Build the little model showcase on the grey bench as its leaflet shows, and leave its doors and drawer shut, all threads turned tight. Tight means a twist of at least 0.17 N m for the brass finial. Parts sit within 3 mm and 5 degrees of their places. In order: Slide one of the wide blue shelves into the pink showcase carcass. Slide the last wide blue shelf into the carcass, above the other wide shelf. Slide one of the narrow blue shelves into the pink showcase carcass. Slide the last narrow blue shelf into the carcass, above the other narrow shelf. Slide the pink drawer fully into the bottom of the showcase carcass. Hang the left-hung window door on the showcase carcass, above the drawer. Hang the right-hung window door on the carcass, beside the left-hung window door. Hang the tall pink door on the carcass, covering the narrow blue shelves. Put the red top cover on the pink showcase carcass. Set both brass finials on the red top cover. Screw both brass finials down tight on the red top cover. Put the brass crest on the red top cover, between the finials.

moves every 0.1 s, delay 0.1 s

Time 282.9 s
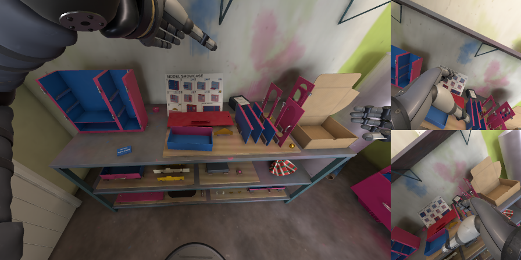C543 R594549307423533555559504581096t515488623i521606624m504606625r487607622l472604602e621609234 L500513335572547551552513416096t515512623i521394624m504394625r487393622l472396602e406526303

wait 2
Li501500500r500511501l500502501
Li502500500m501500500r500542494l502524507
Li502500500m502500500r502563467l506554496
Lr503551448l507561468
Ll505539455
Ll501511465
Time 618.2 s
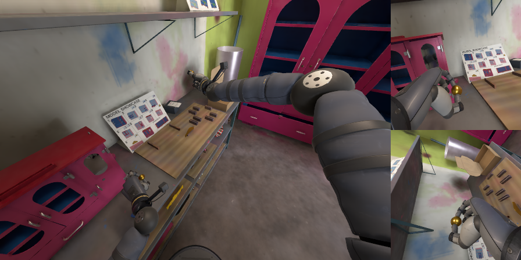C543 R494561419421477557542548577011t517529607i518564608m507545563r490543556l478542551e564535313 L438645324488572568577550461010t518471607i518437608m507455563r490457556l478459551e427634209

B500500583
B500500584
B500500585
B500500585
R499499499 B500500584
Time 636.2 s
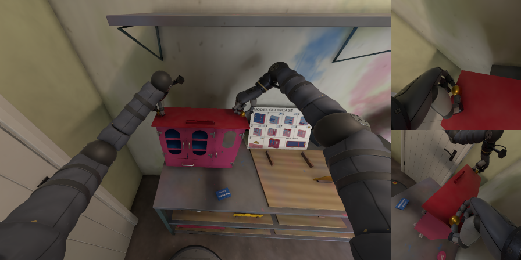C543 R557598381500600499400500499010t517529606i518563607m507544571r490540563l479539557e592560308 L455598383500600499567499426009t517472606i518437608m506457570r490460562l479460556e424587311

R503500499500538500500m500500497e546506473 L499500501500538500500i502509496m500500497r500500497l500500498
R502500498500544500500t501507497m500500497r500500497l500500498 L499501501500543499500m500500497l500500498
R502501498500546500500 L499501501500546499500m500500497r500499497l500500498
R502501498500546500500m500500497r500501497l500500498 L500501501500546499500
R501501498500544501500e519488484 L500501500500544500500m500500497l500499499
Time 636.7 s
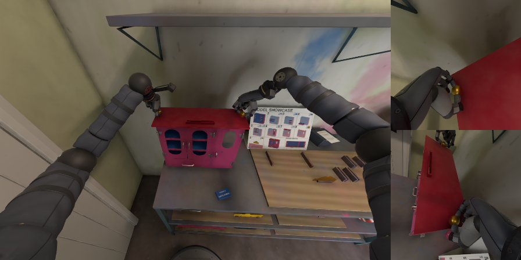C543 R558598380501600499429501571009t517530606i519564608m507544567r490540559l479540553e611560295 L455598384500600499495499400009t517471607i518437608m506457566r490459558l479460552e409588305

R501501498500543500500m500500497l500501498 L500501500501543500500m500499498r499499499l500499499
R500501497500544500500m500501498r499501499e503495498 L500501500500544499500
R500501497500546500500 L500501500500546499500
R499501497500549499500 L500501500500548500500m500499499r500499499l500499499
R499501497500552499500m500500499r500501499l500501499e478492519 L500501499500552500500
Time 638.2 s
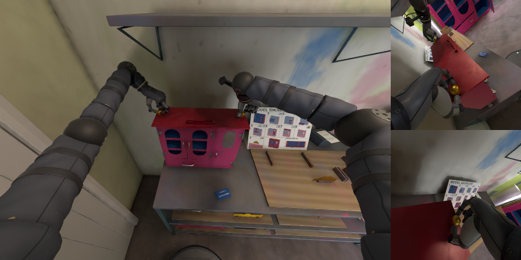C543 R557598379500600499575501566019t517523607i518570608m507544563r490541557l478541551e597554306 L455598384501600500401501513018t517476606i518430608m506455564r490458557l478458551e424568316

R501499499t500497499m500500506l501498506 Li499495499m500502508l500501504
Rt500500499i499501500m500500506l500499503 Li499500500m500500506l500501503
R500500500m500500506r500500502 Lm500499504r500500502l501502503
Rr500500502l500500502 Lm500499503r500500502l501502503
Rr500500502 Lm500500502r500500502
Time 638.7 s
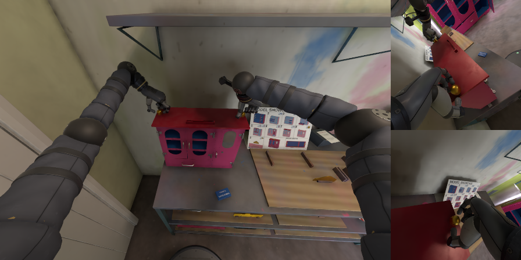C543 R557598379500600500576501565023t517521606i517573608m507544573r490540563l478540556e597554306 L455598384500600500401500513023t517480606i516427608m506456573r490459563l479462557e424568316

Rr500500502 Lr500500502
Rr500500502l501500502 Lr500500502l500499501
R500500499500499500500
R501500500500488500500 L500500500500488500500l500499501
R501499501500472500500 L500499500500472500500l500500501
R501499500500462500500 L498499499500462500500
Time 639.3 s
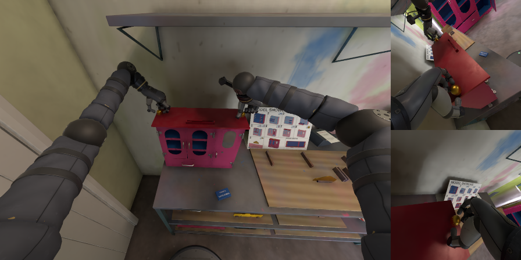C543 R558598379500600499567501574023t517521606i517573608m507544574r490541566l479540559e601554303 L455598384500600500400500500023t517479606i516427608m506457574r490459566l479461559e418574313

R500498500500455501500e530501478 L498498498500455500500
R501499500500449501500 L499498498500449500500
R501498501501450501500e523502480 L501498498500450500500
R501498502501453501500 L501498499500453500500
R501499503500456501500 L501499499500456500500
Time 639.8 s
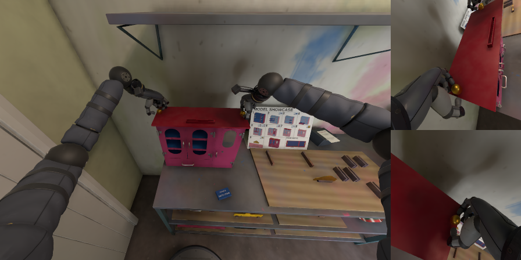C543 R558596379501600499486501599023t517521606i517573608m507544574r490541566l479540559e613554293 L455596384500600500436500423023t517479606i516427608m506457574r490459566l479461559e405585305

R499500503500457501500e501508500 L500500499500457499500
R499501502500457501500 L500501499500457499500
R499501501501456501500 L500501499500456500500
R499501501501455501500 L501501499499455501500
R499500501500454500500 L501500500499455500500
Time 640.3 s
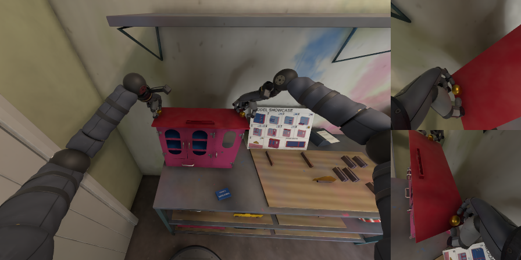C543 R558598380500600499423500564023t517521606i517573608m507544574r490541566l479540559e611560296 L455598383501600500504500400023t517479606i516427608m506457574r490459566l479461559e409587305

R498501501500455500500 L501500500499456500500
R497501501500458500500 L500500499499458501500
R498500500501472500500 L500500498500471501500
R499500499501489500500
R501499499500498499500
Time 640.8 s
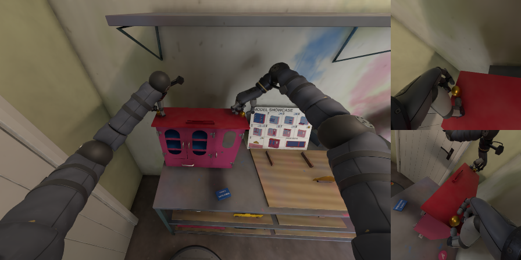C543 R557598380499600500400499494023t517521606i517573608m507544574r490541566l479540559e590559308 L455598383501600500571500430023t517479606i516427608m506457574r490459566l479461559e424586311

Rt500503500i500497500 Lt500497500i500503500
Rt500505500i500495500 L501500500499500500500t500495500i500505500
Ri500495500 L500501501i500505500
Ri501495500 Li501505500
Ri501495500 Li501505500
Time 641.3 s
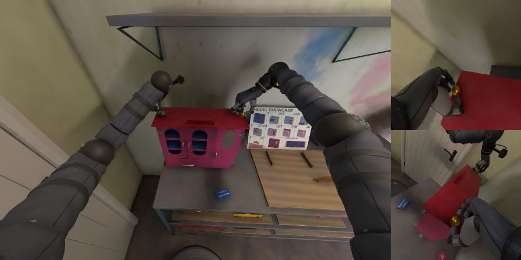C543 R557598380500600499400500494016t517525606i517569608m507544574r490541566l479540559e589559309 L455598383500600500572500430016t517475606i517432608m506457574r490459566l479461559e424585312

Rt501501500i501495500 Lt501498500i501505500
Rt501502500i501495500 Lt500497500i500505500
Rt501504500i500500499 Lt501496500i500501500
Rt500504500i500501499 Lt500500499i500502499
Rt500501499i500497499 Lt500498498i501504497m500500499r500500499l500500499
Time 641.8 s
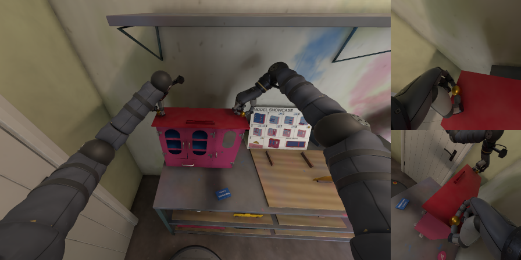C543 R557598380500600499400500494011t518528607i518565608m507544574r490541566l479540559e590559309 L455598383500600500572499430011t517473607i518436608m506457574r490459566l479461559e424585312

Rt500503498i501493498m500500498r500500498l500500498 Lt500495497i501508496m500500497r500500497l501500497
Rt500505497i501490496m500500497r500500497 Lt500493498
R501500499500501500500m500500497l501500497 L500499500500501500500t501493498i502508497m500500497r500500497l501499497
R502500500500514500500t501507498i502491497m500500497r500500497 L500500500500514500500m500500497r500500497l501499497
R502500500500531500500m500500497r500500497l501500498 L499500501500531500500m500500497e472503490
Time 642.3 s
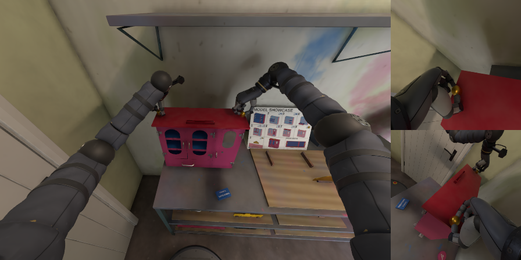C543 R557598380500600499400500497010t517529606i518563608m507544571r490540563l479540557e593560308 L455598383500600499569499428009t517471606i518437608m506457570r490459562l479461556e422586311

R502501499500541500500t500507497m500500497l500500498e547504471 L499500501500541500500i501509496m500500497r500500497l500500498
R502501498500545500500i501491496m500500497r500500497l500500498 L500501501500545500500
R502501498500546500500 L500501501500546499500t499494497m500500497r500499497l500500498
R502501498500546500500m500500497r500501497l500501498 L500501501500546499500
R502501498500545500500 L500501501500545499500m500500497r499499498l500499498
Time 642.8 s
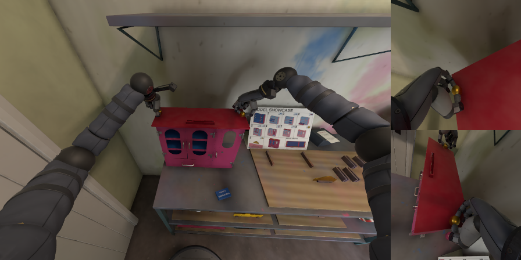C543 R557598380501600499421501562010t517529607i518563608m507544567r490540560l479540554e610560297 L455598384500600499507499400009t518471606i518436608m506456567r490459559l479460553e409587306

R501501498500545500500t502506497m500500497r500501498l500501498 L500501500501545499500
R501501497500545500500 L500501500501545499500
R500501497500546500500m500501498r499501498l500501499 L500501500500546499500m500499499r500499499l500499499
R500502497500550499500 L500501500500550500500
R499501497500553499500 L500501500500553500500
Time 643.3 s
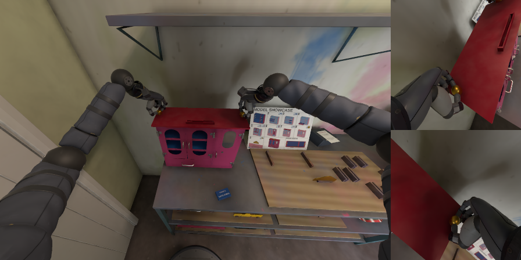C543 R558598379499600499494501600010t518529607i518564608m507544563r490541557l479541552e613556294 L455598384500600499430500428009t518470606i518436608m506456564r490458557l478459551e406584305

R499501497500549499500 L500501499500550499500
R498501498499544499500 L500501499500544499500
R498501498499537499500t500505498i501493497r500501500 L500501499500537500500t499497499i501507497
R499501499500522499500t500501499i500498499r500501500 L500501499500522500500t500499499i500502499
R499501499t500499500i500501500r500499500 L499500499500508500500t500501500i500499500
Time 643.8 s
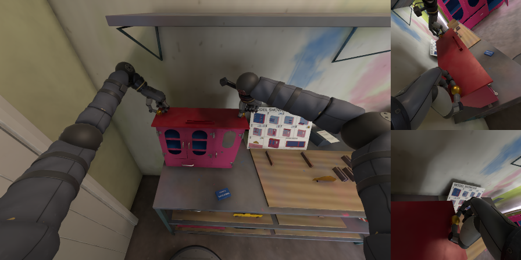C543 R557598379499600500574500567010t518529607i518564608m507545563r490542556l478542551e597555305 L456598384500600500400500510009t517470606i517436608m506455563r490458556l478459551e423568316

Rt500497500i500502500r500499500 Lt500503500i500498500
Rt500496501i500503500 Lt500505502i500497500
R499501500499500500500t500495500i500505500m500500501 Lt500505500i500496499m500500501
Rt499494500i499509499m500499505r500499502l500500503 Lt499506501i499493499m500501505r500501504l500501501
Ri499506499m500498507r500499506l500499504 Lt499504499i499495499m500502507l500502505
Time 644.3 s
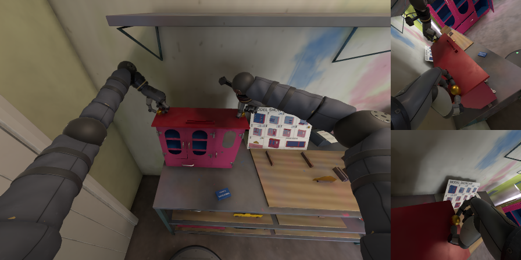C543 R557598379500600500576500565018t518524607i517569608m507545563r490541556l478542551e597555306 L455598384500600500401500513017t517476606i517430608m506456564r490458556l478459551e424567316

R500499499m500498507r500499505l501497504 Lt499503500m500501507r500503504l500501504
Rm499500506l501498504 Lm500500506r500501505l501501506
Rm499501504r500500502l500500503 Li500501500
Rm500501503r500500502l500500503 Lr500499503l501501504
Rr500500502 Lr500500502l500500502
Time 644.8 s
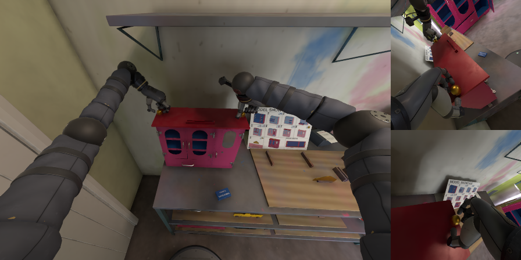C543 R557598378500600500576500565023t517520607i516573607m506543573r490540563l478540557e597555306 L456598384500600500401500513022t516479606i517427607m506457573r490460564l479461558e424567316

Rr500500502 Lm500500501r500500502
Rr500500502
R501500500500496500500r500500502 L500500500500496500500
R501500501500482500500e516497490 L500500500500482500500
R501500501500468500500 L499500499500468500500
R500498500500459501500 L498499498500459500500
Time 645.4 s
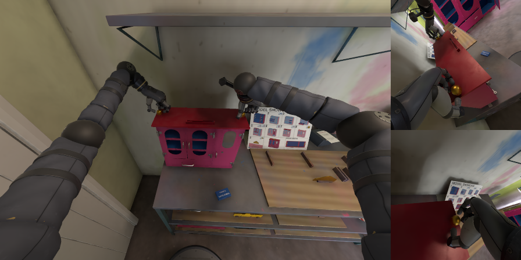C543 R558598379500600499568500574023t517520607i516573607m506544574r490540566l478539559e599554304 L456598384500600500400500501022t516479606i517427607m506457574r490460566l478461559e420571314

R500498500500452501500 L498498498500452500500
R501499500500449501500 L499498498500449500500
R502499501501451501500 L501499499500451500500
R501500502501454501500e512499489 L501499499500454499500e493506495
R500500503500456501500 L500500499500456499500
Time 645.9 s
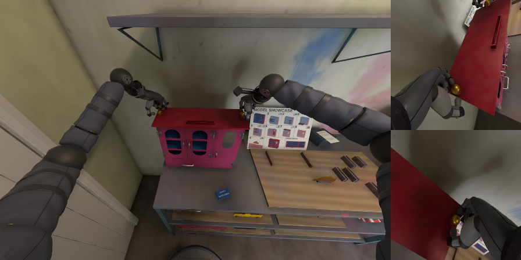C543 R558598379500600499480501598023t517520607i516573607m506544574r490540566l478539559e614557293 L455598384499600500441499419022t516479606i517427607m506457574r490460566l478461559e404585304

R500499503500457501500 L499500499500457500500
R499501502500457501500 L500502499500457500500
R499501501501456501500 L501501500500456500500
R499501501501454500500 L501501499499455500500
R499501501500454500500 L501500499499455500500e528494516
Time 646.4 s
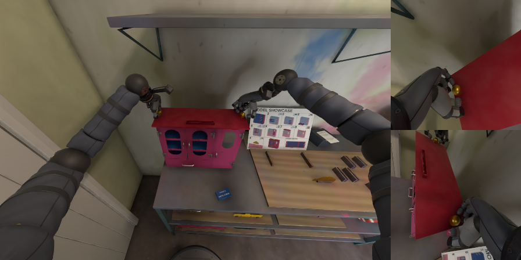C543 R558598380500600499415500552023t517520607i516573607m506544574r490540566l478539559e606562299 L455598383501600500519500402022t516479606i517427607m506457574r490460566l478461559e412587307

R498501501500456500500 L501500499499456501500
R497500501501463500500 L500500499499462501500
R498499500501479500500 L500500499500479501500
R500499499500493500500
L500499498499499500500
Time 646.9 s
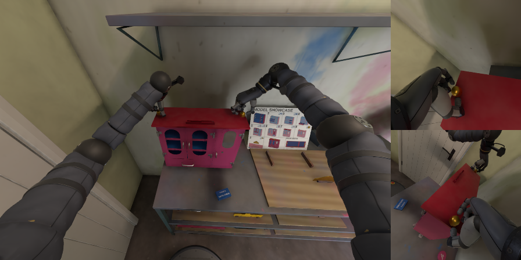C543 R557598380499600500400499494023t517520607i516573607m506544574r490540566l478539559e590560309 L455598383500600500571500430022t516479606i517427607m506457574r490460566l478461559e423584311

Rt500505499i500495500 Lt501495500i501505500
L500500500500500500500
Ri501495500 Li501505500
Rt501502500i501495500 Lt500498500i500505500
Ri500495500 Li500505500
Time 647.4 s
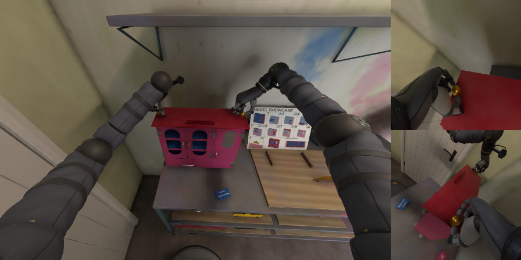C543 R557598380499600499400499494016t517525606i517568607m506544574r490540566l478539559e590559309 L455598383500600500572500430015t517475606i518433607m506457574r490460566l478461559e423584312

Rt500502500i500495500 Lt500498500i500505500
Rt500503500i499500500 Lt500502500i501505500
Rt500504500i500501500 Lt500499499i500501499
Rt500504500 Lt500496499i501503498m500500498r500500498l501500498
Rt500501500i501497499 Lt501492498i501506497m500500497r500500497
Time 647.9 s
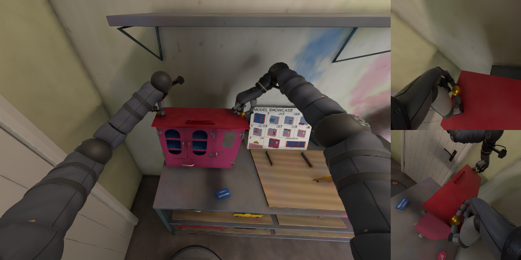C543 R557598380500600500400500494011t517528606i517566608m507544574r490540566l478539559e590559309 L455598383500600500572500430012t517474606i518437608m506457574r490460566l478461559e423584312

Rt500503499i501493498m500500498r500501498l501500498 Lm500500497l501500497
Rt500505497i501491496m500500497r500500497 Lt501493498i501509497m500500497r500500497
R500501500500505499500t501506497m500500497r500500497l501500497 L500499500500505500500m500500497r500500497l501500498
R501501500500521499500t501508497i501492497m500500497r500500497 L500499501500521500500t500493497m500500497r500500497l500500498
R502500499500536500500m500500497r500500497l500500498 L500500501500536500500m500500497r500500497l500500498
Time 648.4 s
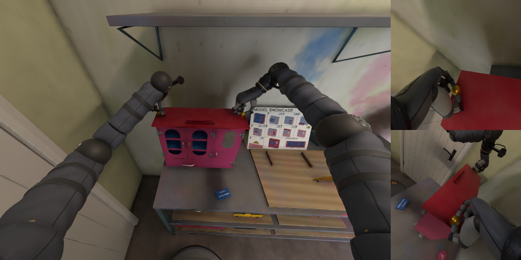C543 R557598381501600500400501501010t517529606i518563607m507544571r490540563l479539556e595561307 L455598383500600500567500425009t518472607i518437608m506457569r490460561l479461556e420585311

R502500499500543500500m500500497r500500497l500500498e544503472 L500500501500543500500
R502501499500545500500t501507497m500500497r500500497l500501498 L500500501500545499500m500500497r500499497l500499498e469501486
R502501498500546501500 L500500501500546499500
R501501498500545501500m500500497r500501497l500501498 L500501501500545499500
R501501498500544500500 L501501501500544499500m500499498r499499498l500499498
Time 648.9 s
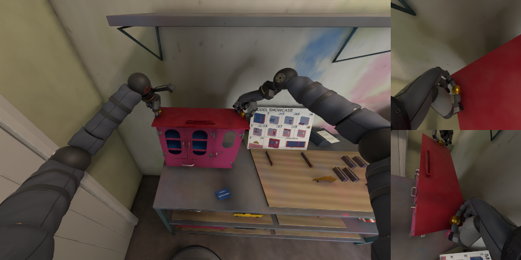C543 R558598380500600499426501567009t517530606i518564608m507544567r490540559l479540554e611560295 L455598384500600499500499400009t518471607i518437609m506457565r490459558l479460553e407586305

R501501498500545499500 L501501500500545499500
R500501498500546500500m500501498r499501499l500501499 L501501500500546500500
R500501498500548500500 L501501500500547500500m500499499r500498499l500499500
R500501498499551499500 L501501499500551500500
R500501498499552499500r500501499l500500499 L501501499500552499500
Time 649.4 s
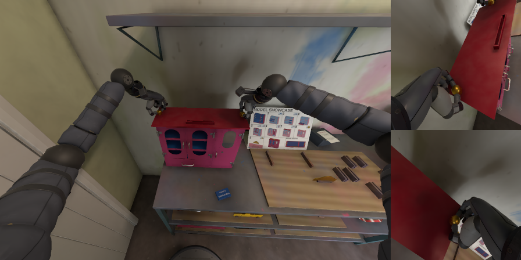C543 R558598379499600500511500599010t517530606i518564608m507545563r490542557l478542552e610555297 L455598385500600500419500442009t517470606i517436609m506455563r490457556l478458551e408580307

R499501498500548499500 L501501499500547499500
R499501498500543498500 L500501499500542500500
R499501499499531499500t501503499i501496499 L500501498499531501500t500498499i501505498
R500501499499515499500t501500500i500499500l500500501 L499501498499515501500t500500501i500501500
Rt500498500i500502500 Lt500502500i500499500
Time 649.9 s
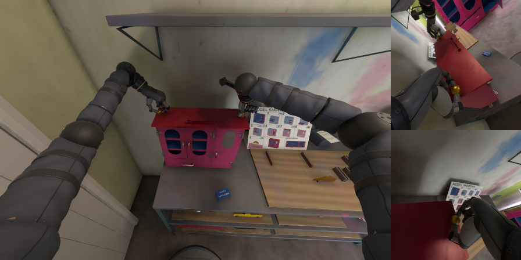C543 R557598378499600501574500567010t517529606i518564608m507545563r490542556l478541551e597555305 L456598385501600500401501511010t517470606i517436609m506455563r490457556l478458551e423567316

R500501499499501499500t500497501i500503500 L499500498500501500500t500503500i500498500
Rt499496500i499504500r500499500 Lt500505501i500497499
Rt499493500i499508500m500499503r500499502l501500501 Lt499508500i499492499m500501503r500501502l500501501
Ri499506499m500500506r500497503l500500503 Lt499506500i499492499m500501507r500504503l501502505
Rm500500506r500499506l501498505 Li499495499m500502507r500501505l500501503
